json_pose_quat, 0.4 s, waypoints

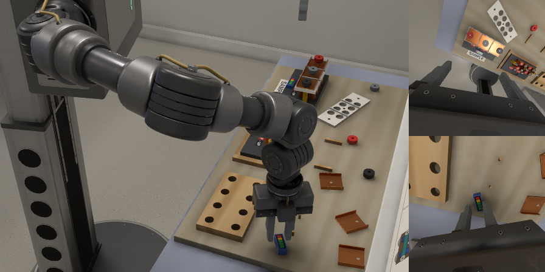R 535 -354 58, 0 0 -100, 97 26 0, 26. L 547 270 277, 0 0 -100, 0 -100 0, 110. Base. Camera 526 -1225 949, -13 79 -60, 99 16 -1
{"right": {"position": [0.535, -0.354, 0.058], "rotation": [0.002, -0.610, -0.793, 0.000], "gripper": 0.026}, "left": {"position": [0.547, 0.270, 0.277], "rotation": [0.000, -1.000, 0.000, 0.000], "gripper": 0.110}, "base": [0.000, 0.000, 0.000]}

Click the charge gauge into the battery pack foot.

{"right": {"position": [0.537, -0.361, 0.041], "rotation": [-0.001, -0.610, -0.793, 0.004], "gripper": 0.011}, "left": {"position": [0.547, 0.271, 0.277]}}
